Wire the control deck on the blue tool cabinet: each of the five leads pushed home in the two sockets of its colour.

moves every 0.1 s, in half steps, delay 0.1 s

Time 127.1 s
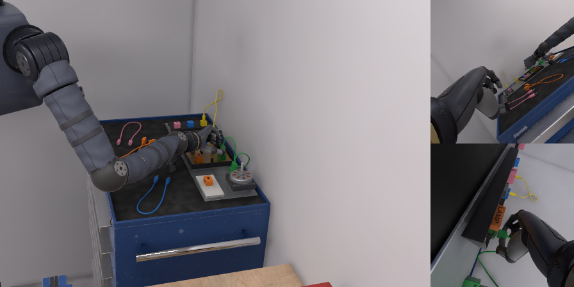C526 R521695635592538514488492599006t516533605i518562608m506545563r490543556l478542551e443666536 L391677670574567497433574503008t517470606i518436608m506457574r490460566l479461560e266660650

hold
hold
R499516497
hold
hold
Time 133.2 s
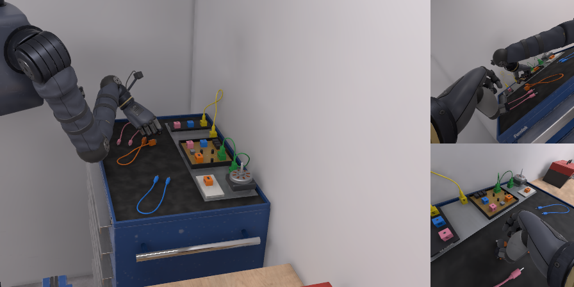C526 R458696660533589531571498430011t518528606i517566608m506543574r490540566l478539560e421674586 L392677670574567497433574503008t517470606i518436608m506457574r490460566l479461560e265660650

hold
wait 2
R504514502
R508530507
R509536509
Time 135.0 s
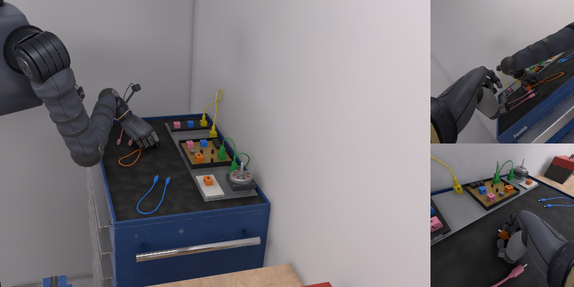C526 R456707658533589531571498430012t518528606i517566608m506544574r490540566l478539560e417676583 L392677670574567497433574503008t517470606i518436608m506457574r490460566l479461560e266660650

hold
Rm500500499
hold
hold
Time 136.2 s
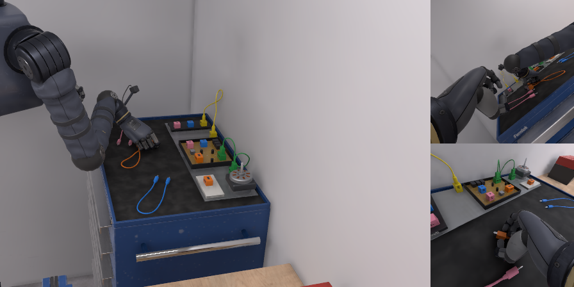C526 R456708657531589533574499433012t518528606i517566608m506544575r490540566l478539560e419677579 L392677670574567497433574503008t517470606i518436608m506457574r490460566l479461560e266660650

hold
hold
hold
R498498499502496501500
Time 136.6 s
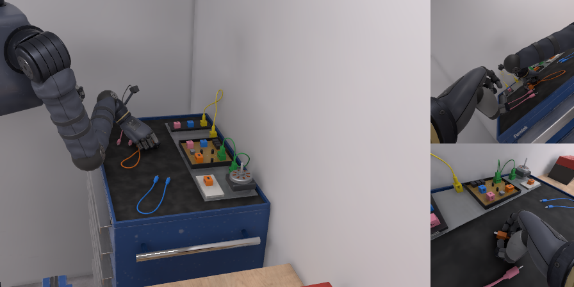C526 R456708657531589533574499433012t518528606i517566608m506544575r490540566l478539560e419677579 L392677670574567497433574503008t517470606i518436608m506457574r490460566l479461560e266660650

R496496495502494501500
R495498493500492500500
R497502494500492500500
R498504495
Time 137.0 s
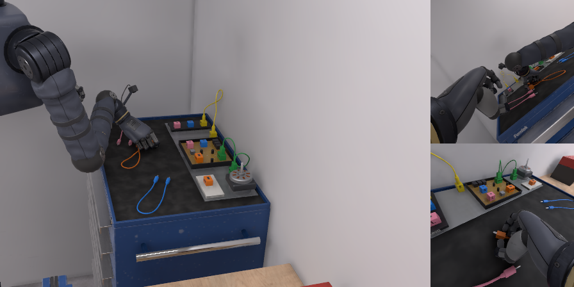C526 R455707656529589535577500436012t518528606i517566608m506544575r490540566l478539560e419677577 L392677670574567497433574503008t517470606i518436608m506457574r490460566l479461560e266660650

R499502497500498500500
hold
hold
hold
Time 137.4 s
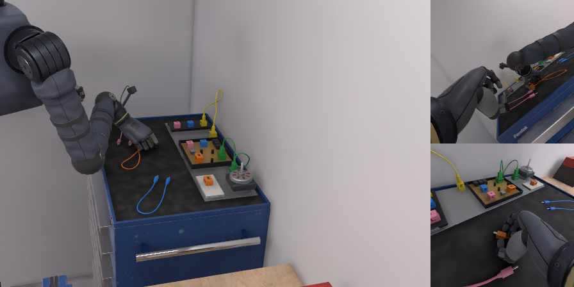C526 R455707655529589536578500438012t518528606i517566608m506544575r490540566l478539560e419678575 L392677670574567497433574503008t517470606i518436608m506457574r490460566l479461560e266660650

R500500500t500505500i501495500
hold
Ri501495500
Ri500495500
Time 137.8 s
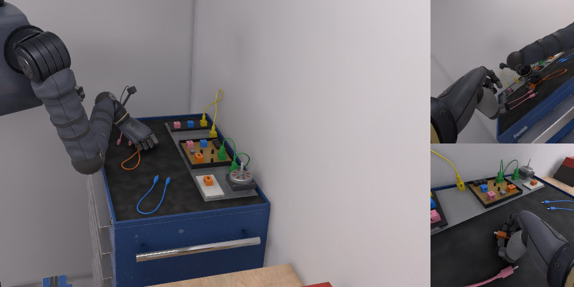C526 R455708655529589536578500438007t518532606i518562608m506544575r490540566l478539560e419678575 L392677670574567497433574503008t517470606i518436608m506457574r490460566l479461560e266660650

Rt500501500i500495500
Rt500502500i501495500
Rt500500499i500498498
Rt500506496i501493495m500500497r500500498l501500498
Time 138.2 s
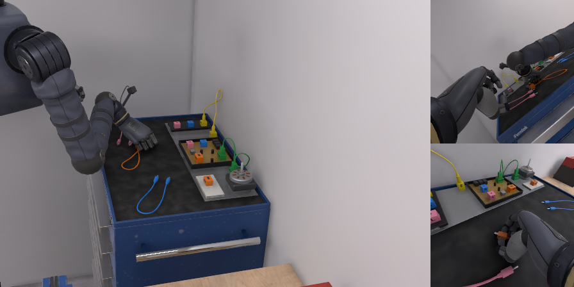C526 R455707655529589536578500438003t518533606i518558609m506544574r490540566l478539560e419678575 L392677670574567497433574503008t517470606i518436608m506457574r490460566l479461560e266660650

Rt501512493i502488492r500500497
Rt502514493i503487492m500500497r500500497l501500497
Rt502514493i502485492m500500497r500500497
Rt502515493m500500497r500500497l501500497
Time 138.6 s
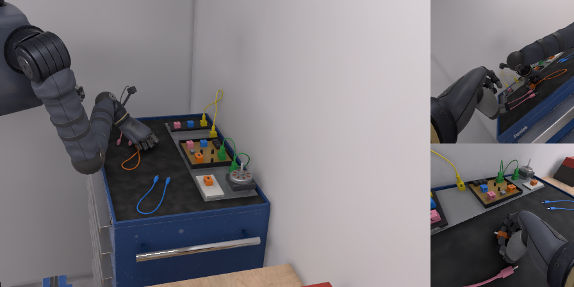C526 R455707656529589536578500438001t518534605i521557607m506544571r490540564l479539558e419678575 L392677670574567497433574503008t517470606i518436608m506457574r490460566l479461560e266660650

Ri503485491m500500497r500500497
Rm500500497r500500497l500500498
Rm500500497r500500497l500500498
R499490497t502520487i504481486m500500497l500500498
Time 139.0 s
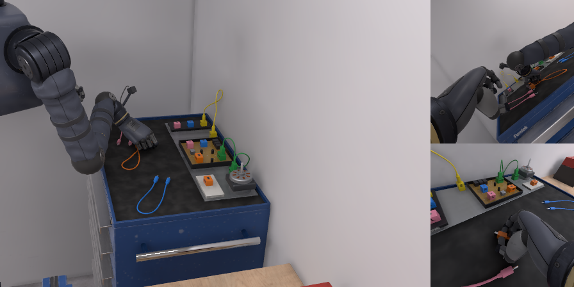C526 R455707656529589536578500438001t518534606i518557609m507544568r490540560l479539555e419678575 L392677670574567497433574503008t517470606i518436608m506457574r490460566l479461560e266660650

R499474493t503521486i505480484m500500497r500501498l500501498
R502462480493496505500t503523486i505478484
R505460466484488512500m500501498l500501499
R507462449474480518500t502523485r499501499l500501499
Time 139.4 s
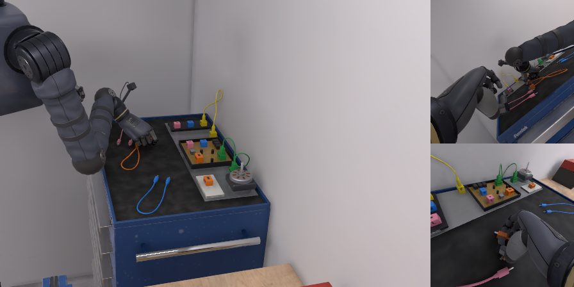C526 R454703653527590534579499439001t518534606i518557609m507544564r491541558l479540552e420678574 L392677670574567497433574503008t517470606i518436608m506457574r490460566l479461560e266660650

R510466435466476520500e483508482
R516472424462474520500e427520492
R516478416457472520500i505478483r500502499l500501499e410518503
R522480409452472517500e429508509
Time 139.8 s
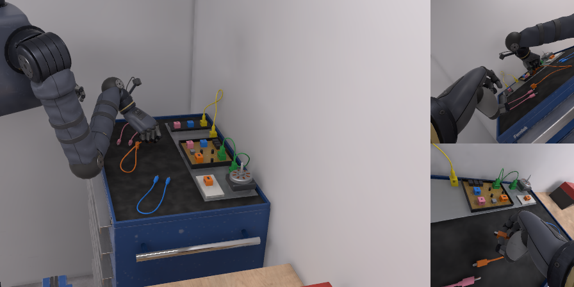C526 R456695639508599515589499454002t518534607i518557609m507545563r490541557l478541551e416679571 L392677670574567497433574503008t517470606i518436608m506457574r490460566l479461560e266660650

R530482411448470515500e455502507
R538484414449470514500e481500501
R545486417449470511500e505502491
R552486421449470506500e527502476
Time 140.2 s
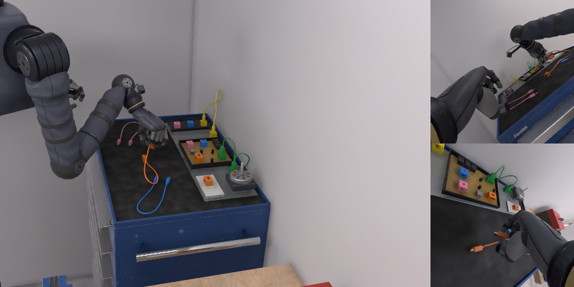C526 R462691618497598479597498476002t518535607i519557609m507545563r490543556l478542551e406680571 L392677670574567497433574503008t517470606i518436608m506457574r490460566l479461560e266660650

R556486426448470504500e546500461
R563488434447470501500e559496450
R571488441449470497500e564490446
R577492451451470494500e557488449
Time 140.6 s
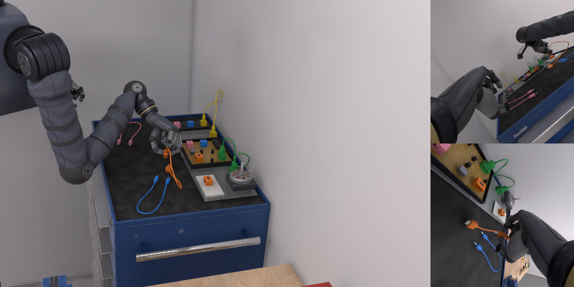C526 R475687601503582442600496500002t518535607i519557609m507545563r490543556l478542551e415680564 L392677670574567497433574503008t517470606i518436608m506457574r490460566l479461560e266660650

R580496461452472492500e532492467
R576498473457474491500e508498486
R568502484462476491500e510498485
R561510492473482492500
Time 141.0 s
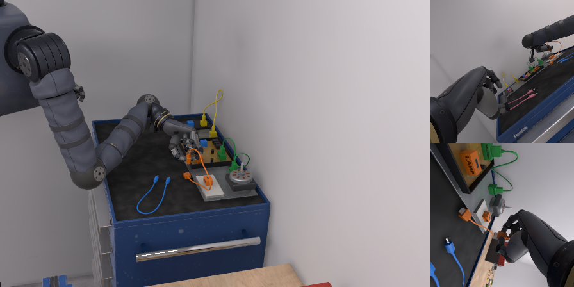C526 R493685591521556420597495522002t518535607i519557609m507545563r490543556l478542551e423679557 L392677670574567497433574503008t517470606i518436608m506457574r490460566l479461560e266660650

R558520497485490494500
R546528500
R525530500
R508524502
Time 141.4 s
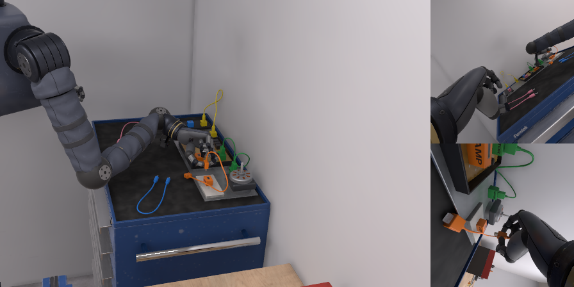C526 R506688590530542415595495531002t518535607i519557609m507545563r490543556l478542551e428677555 L392677670574567497433574503008t517470606i518436608m506457574r490460566l479461560e265660650

R501514503500498500500
hold
R500502500
R503502499
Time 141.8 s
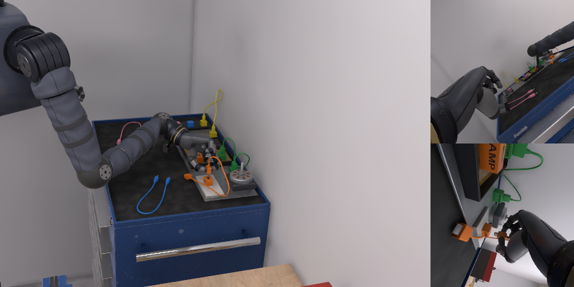C526 R507692590531542415595495532002t518535607i519557609m507545563r490543556l478542551e428677556 L392677670574567497433574503008t517470606i518436608m506457574r490460566l479461560e265660650

hold
hold
hold
hold
R497506501505496498500
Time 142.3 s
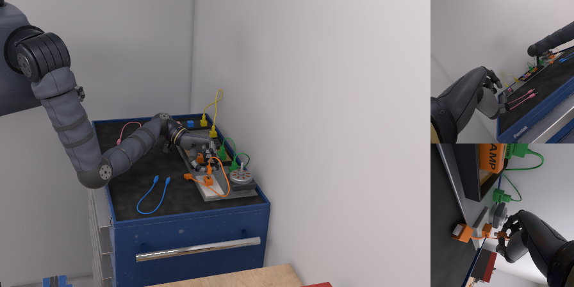C526 R508692590531543415595495532002t518535607i519557609m507545563r490543556l478542551e428677556 L392677670574567497433574503008t517470606i518436608m506457574r490460566l479461560e265660650

R497512501508492498500
R498510499505494498500
R500506500
R500506500
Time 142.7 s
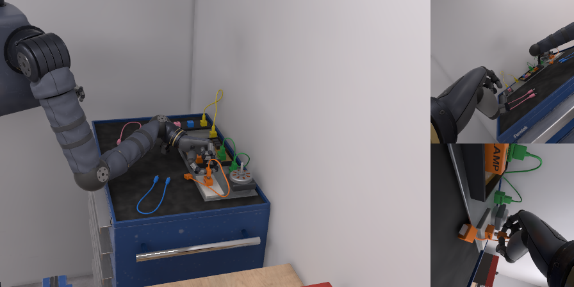C526 R507694590535546418593493536002t518535607i519557609m507545563r490543556l478542551e427677553 L392677670574567497433574503008t517470606i518436608m506457574r490460566l479461560e265660650

R500508500
R500508500
hold
hold
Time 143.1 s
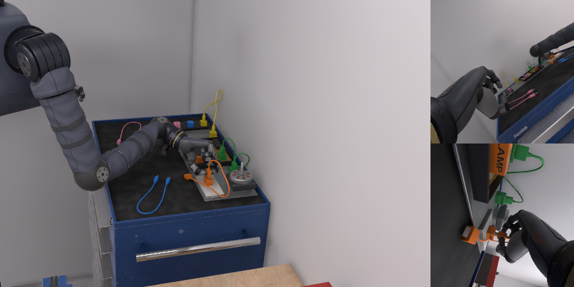C526 R508695590535545418593492536001t517535607i519557609m507545563r490543556l478542551e426677553 L392677670574567497433574503008t517470606i518436608m506457574r490460566l479461560e265660650

hold
hold
R498508499t505527480i507474477
R498512499499500502500t505528479i507473476
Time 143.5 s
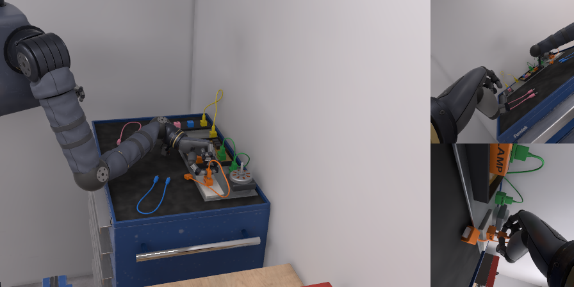C526 R508695590535546418593492536001t517535607i519557609m507545563r490543556l478542551e426677553 L392677670574567497433574503008t517470606i518436608m506457574r490460566l479461560e265660650

R496514498t505529479
R498516499
R498516499
Ri508471475
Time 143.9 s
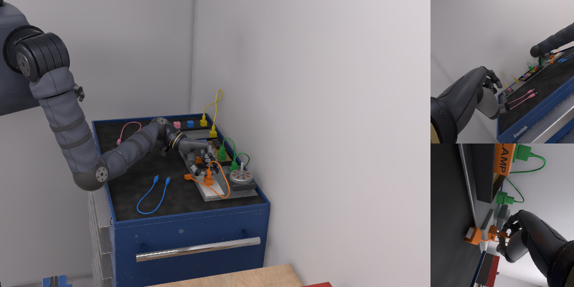C526 R507696590535545418593492535001t516536606i518558609m507545563r490543556l478542551e426678553 L392677670574567497433574503008t517470606i518436608m506457574r490460566l479461560e266660650

hold
hold
hold
hold
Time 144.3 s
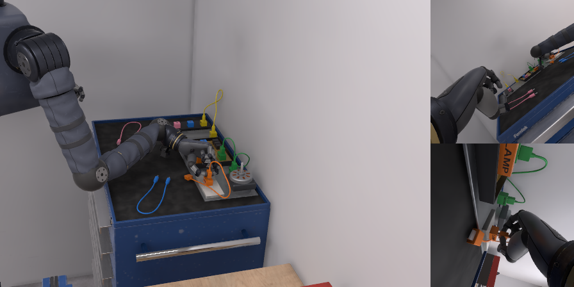C526 R507697590535545418593492536000t515537606i518559610m507545563r490543556l478542551e426678553 L392677670574567497433574503008t517470606i518436608m506457574r490460566l479461560e265660650

hold
hold
hold
hold
hold
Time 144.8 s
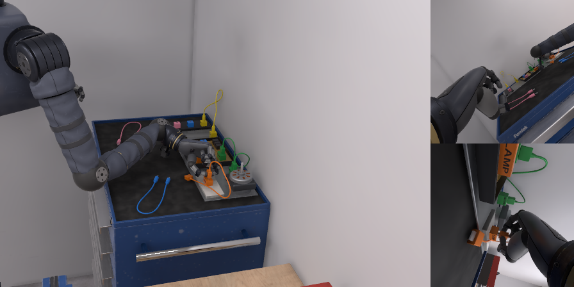C526 R507697590535545418593492536000t515537606i518559610m507545563r490543556l478542551e426678553 L392677670574567497433574503008t517470606i518436608m506457574r490460566l479461560e265660650

R498506499t504516490i504481487
R498504499t500502499i500498499
R498502499t500499500i500501500
R498500499t500497500i500503500
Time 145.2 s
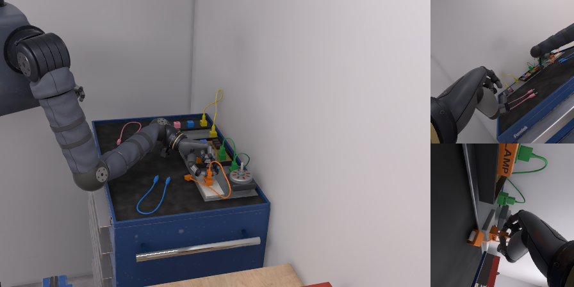C526 R507697590535546418593493535001t515536606i518559610m507545563r490543556l478542551e426678553 L392677670574567497433574503008t517470606i518436608m506457574r490460566l479461560e265660650

R501492498497504501500t500496500i499504500
R502482496496506503500t500495500i499504499m500499502r500499502l500499501
R504476497495508504500t502497500m500499506r500498504l500499503
R503476499495508504500i500500499r500497505l501498506
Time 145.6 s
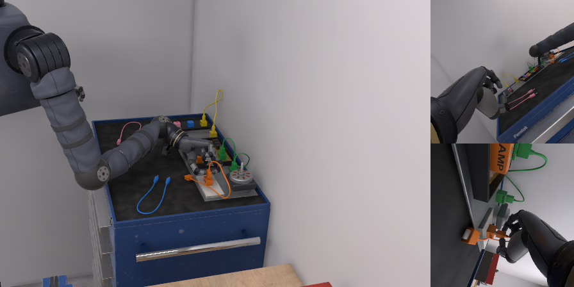C526 R507694590531544416594495533008t515532606i517564609m507544564r490542557l478541551e427677554 L392677670574567497433574503008t517470606i518436608m506457574r490460566l479461560e265660650

R501486498498506504500i500499499m500500506r500499506l500499504
Rm500500506
R500498500r500500504l500500502
Rr500500502
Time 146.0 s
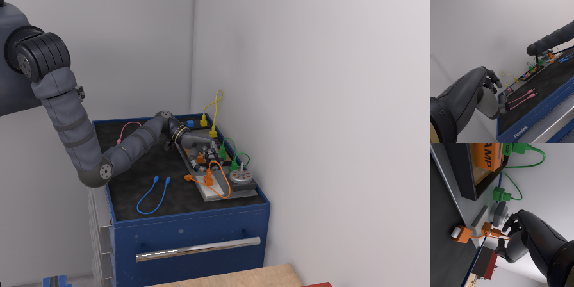C526 R507692589527544414596497529008t517531606i518563608m507544572r490541563l478540556e428677557 L392677670574567497433574503008t517470606i518436608m506457574r490460566l479461560e265660650

Rr500500502
Rr500500501l501500501
Rt501504501i501495500m500500501l501499502
R503500499
Ri501494500
Rt500502500i501494500
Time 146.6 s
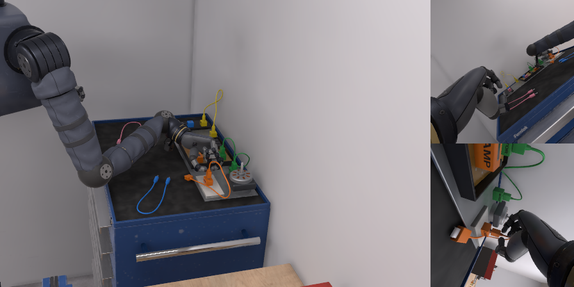C526 R508691590528544414596497529003t518534607i518560608m507544574r490540566l479539559e428677557 L392677670574567497433574503008t517470606i518436608m506457574r490460566l479461560e265660650

Ri501495500
Ri500497499
Rt500502497i500496497m500500499r500500499
Rt501507495i501493495m500500497r500500497l500500498
